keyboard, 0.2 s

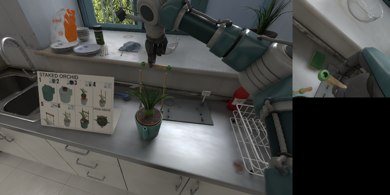R 21 231 498, -3 100 -8, 19 9 98, 7, tips 15 34 124, 24 57 126, 7 56 125, -10 43 55, -22 42 51. Base. Head -5 40. Camera 588, 0 64 76, 100 0 0

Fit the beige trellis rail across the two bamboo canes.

> a14 r9 s14 e1 l1 x7
